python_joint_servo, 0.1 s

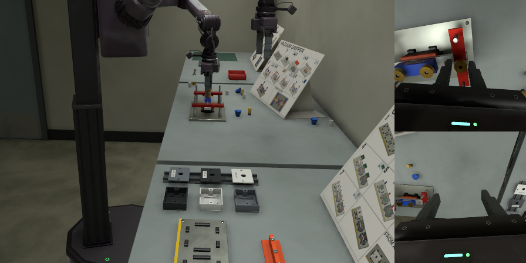R joints 146 45 -145 94 -79 35 130, 494 -350 1155, 0 0 -100, -10 -100 0, 79. L joints 95 20 -109 105 -72 0 145, 413 41 931, 0 0 -100, 48 88 0, 31. Torso joints 786. Base. Camera -57 -1633 1390, 23 91 -36, 97 -24 2
right.servo_j([2.555, 0.787, -2.529, 1.644, -1.376, 0.612, 2.263])
right.gripper.move(0.079)
left.servo_j([1.660, 0.348, -1.907, 1.828, -1.251, -0.004, 2.535])
left.gripper.move(0.031)
torso.move(0.786)
base.move(0.000, 0.000, 0.000)

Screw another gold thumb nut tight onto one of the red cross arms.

right.servo_j([2.558, 0.786, -2.529, 1.643, -1.379, 0.615, 2.260])
left.servo_j([1.649, 0.356, -1.890, 1.825, -1.265, -0.004, 2.736])
left.gripper.move(0.000)
torso.move(0.784)
